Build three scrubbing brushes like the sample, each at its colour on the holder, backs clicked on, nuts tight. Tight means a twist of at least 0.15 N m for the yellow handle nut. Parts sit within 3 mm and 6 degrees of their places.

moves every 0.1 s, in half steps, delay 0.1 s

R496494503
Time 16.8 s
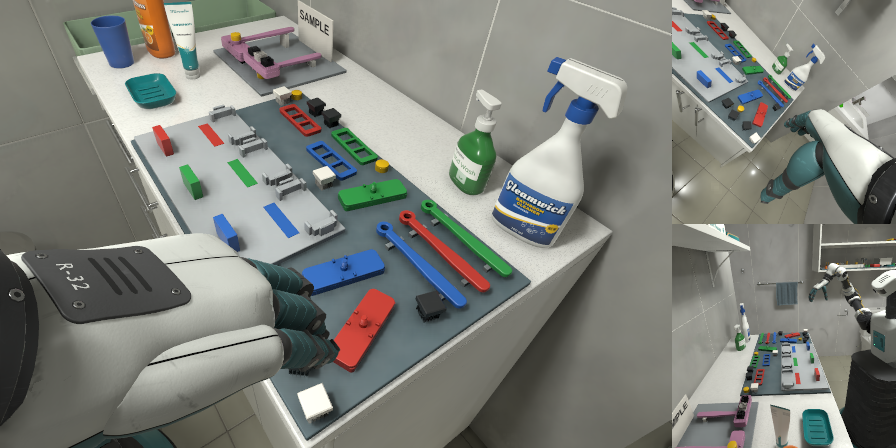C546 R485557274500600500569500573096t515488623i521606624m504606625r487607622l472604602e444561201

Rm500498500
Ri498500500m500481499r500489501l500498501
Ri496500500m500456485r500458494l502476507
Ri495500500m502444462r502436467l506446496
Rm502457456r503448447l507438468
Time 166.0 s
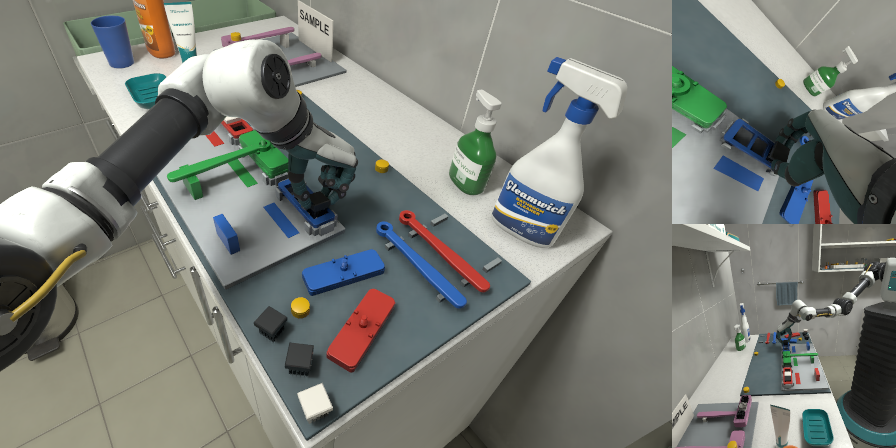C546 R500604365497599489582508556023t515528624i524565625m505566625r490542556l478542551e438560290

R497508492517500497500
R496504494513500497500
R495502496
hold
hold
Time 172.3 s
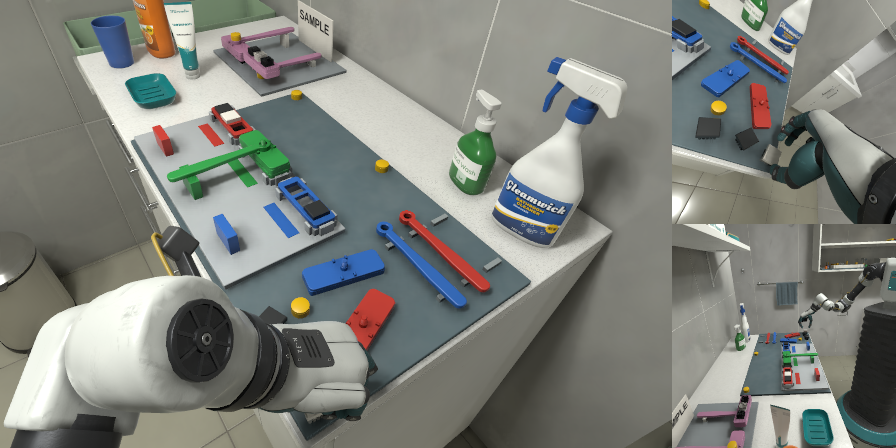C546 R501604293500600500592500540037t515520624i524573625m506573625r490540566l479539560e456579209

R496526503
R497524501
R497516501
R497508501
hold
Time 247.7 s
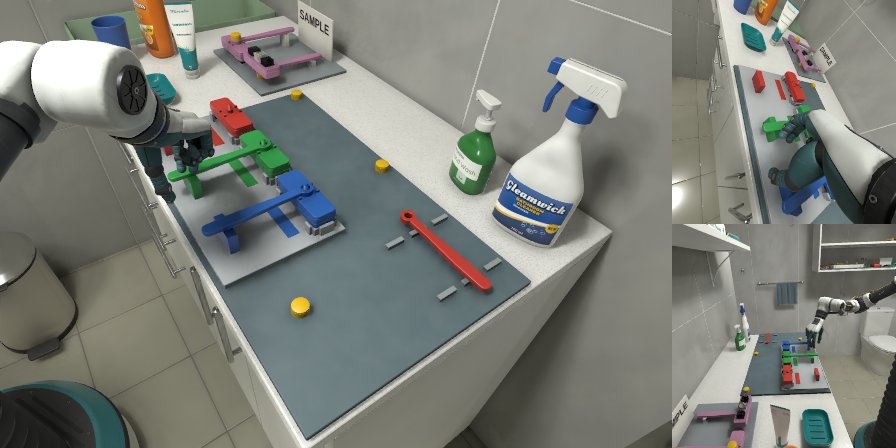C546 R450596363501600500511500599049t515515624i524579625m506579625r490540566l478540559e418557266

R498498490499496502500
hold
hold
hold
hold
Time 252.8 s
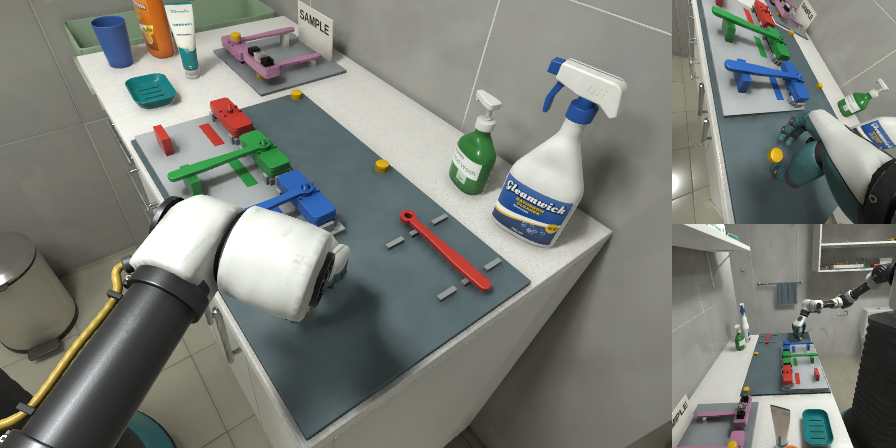C546 R495612326500600500519500598035t515522624i524572625m506572625r490540566l479540559e447563236

hold
R497502501
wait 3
Rt500512500i500488500m500488500
hold
Rt500512500i500488500m500489500
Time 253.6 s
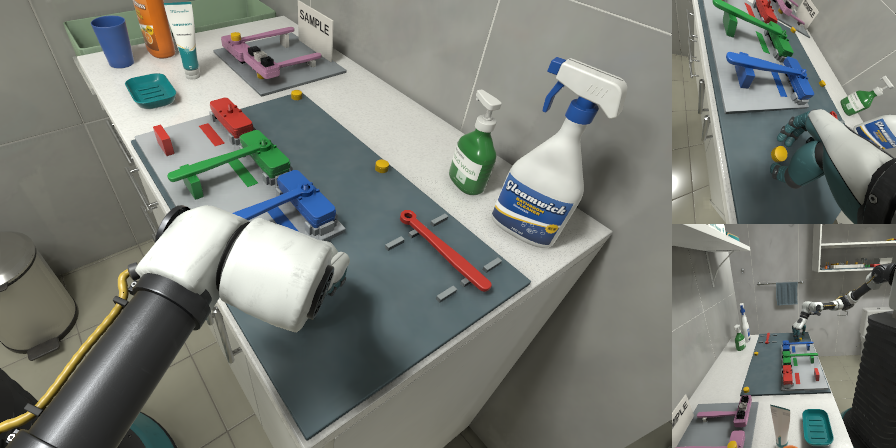C546 R495614326500600500519500598031t515524624i524570625m506570625r490540566l479540559e445566237

R500496500t501504499i499499499m500499499
Rt501511496i499498498m500497497r500500497l500500498
Rt502518494i498495497m500494496l501500497
Rt501516495i499493498r500500497
Ri499492498m500491497r500500497l501501498
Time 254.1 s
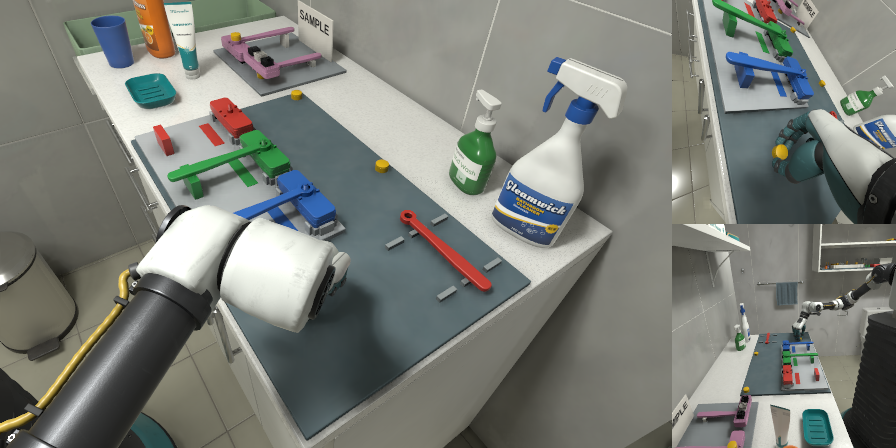C546 R495614326500600500519500598017t515531624i524563625m506564625r490540564l479540558e446566237

Rr500500497l501500498
Rt501512496i499494498m500492497l500500498
Rt500510497i499495499m499494498r500500497l500500498
Rl500500498
Rr500501497l500501498
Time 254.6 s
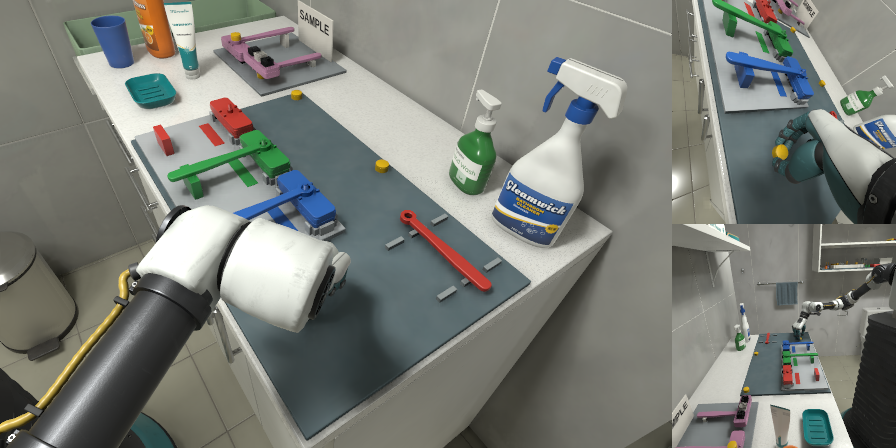C546 R495614326500600500519500598017t515531624i524562625m507564625r490540560l479540554e446566237

R498496504m500494498l500501498
R497486514500494500500
R498472528500484500500r500501499l500501498
R498448550500466500500
R498428572500450500500
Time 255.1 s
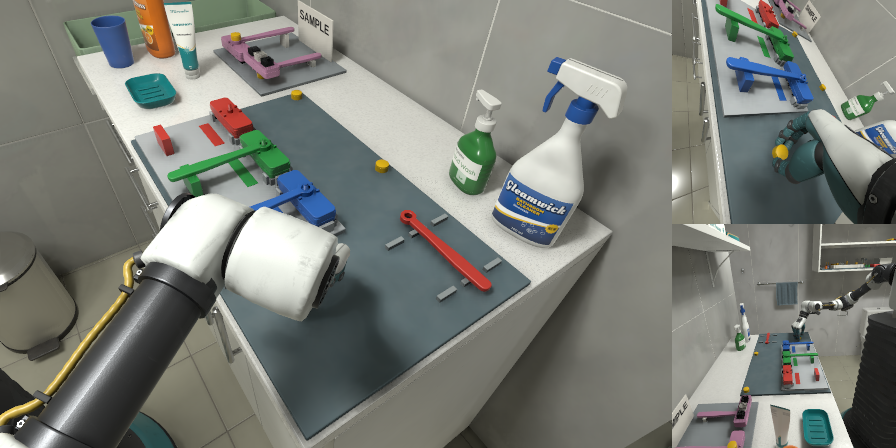C546 R495611328500600500514500599017t515531624i524563625m506564625r490541557l478541552e446567240

R497424592500440500500t501511497r499501499
R497430601500434500500t501512496m500493497
R498450604500430500500t501513496i499494498r499501499
R498468604500428500500t501515495i499493497m500491496
R495486591500436500500m500492497
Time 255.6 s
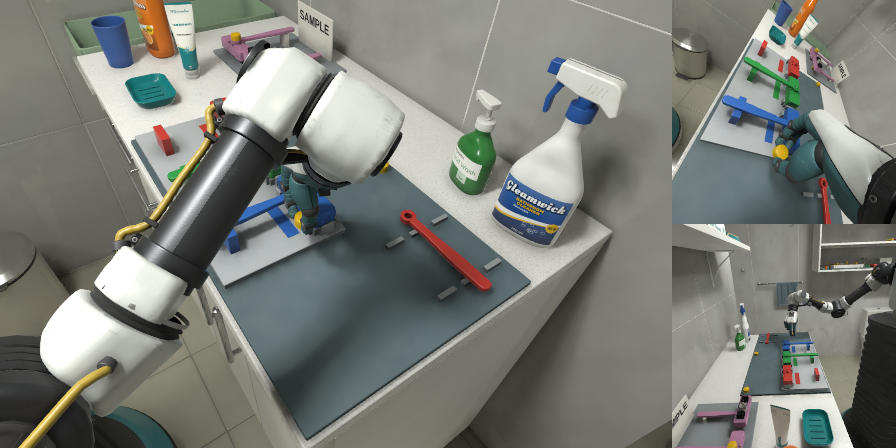C546 R496596350500600500462500593017t515531624i524563625m506564625r490542556l478542551e452570278

R495492578501446498500i499493498
R495498560501456498500
R495504542501468498500
R496508522501480498500
R497504510
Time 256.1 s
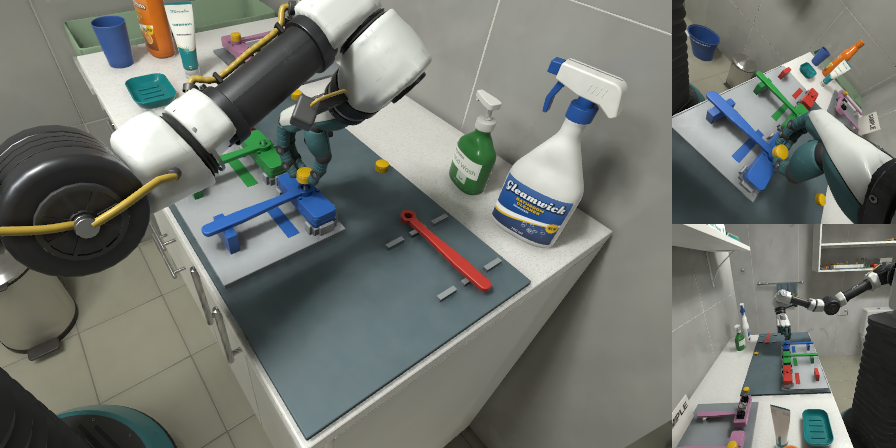C546 R495595370499600500425499566016t515531624i524562625m507564625r489543556l478542551e452554311

hold
hold
hold
hold
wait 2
R495496497
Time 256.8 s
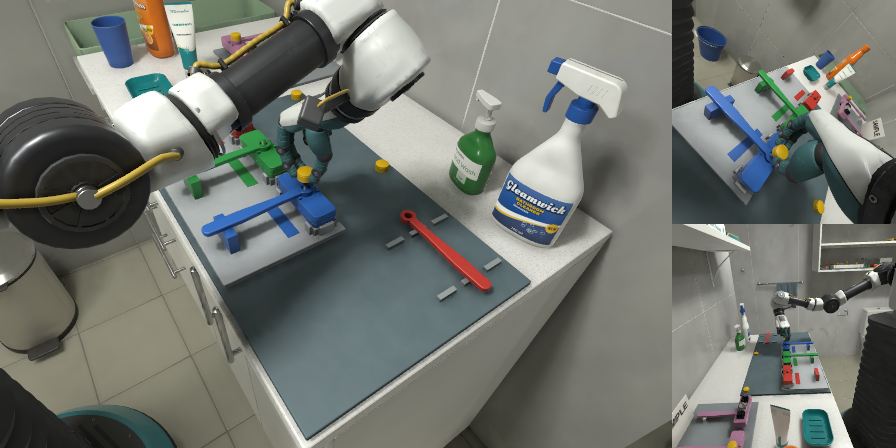C546 R495596371500600501423500563016t515531624i524562625m507564625r489543556l478542551e451552314

hold
R495496497
hold
hold
R497502496497500501500
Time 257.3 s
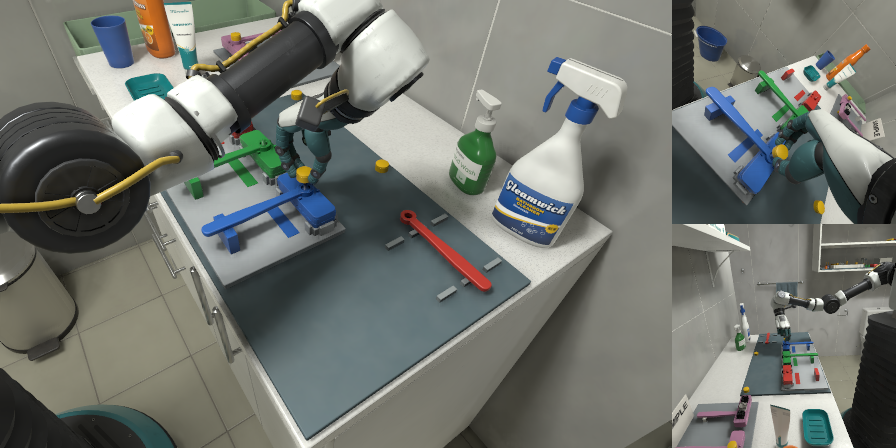C546 R495596371500600501423500563016t515531624i524562625m507564625r489543556l478542551e451552313

R498510495
R497514496
R496512498500502500500
R496506500500514500500
R496500498500532500500
